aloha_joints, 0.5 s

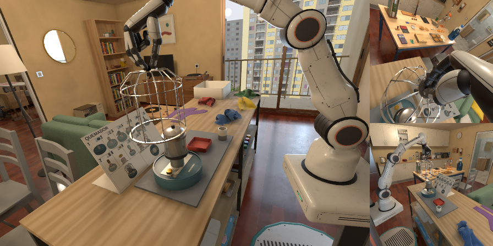R joints 3 21 45 -16 95 -49, 702 35 1368, -1 -1 -100, 95 32 -1, 5, tips 21 51 177, 34 77 178, 9 79 178, -14 60 80, -31 60 73. Torso joints 526. Camera 455 656 1426, 20 -89 -40, -98 -18 -8
[0.049, 0.367, 0.794, -0.280, 1.659, -0.852, 0.04, 0.021, 0.051, 0.177, 0.034, 0.077, 0.178, 0.009, 0.079, 0.178, -0.014, 0.060, 0.080, -0.031, 0.060, 0.073, 0.526]

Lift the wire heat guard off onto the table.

[-0.173, 0.402, 0.898, -0.412, 1.421, -0.404, 0.00, 0.023, 0.071, 0.170, 0.032, 0.068, 0.175, 0.009, 0.070, 0.174, -0.014, 0.060, 0.079, -0.030, 0.059, 0.072, 0.526]
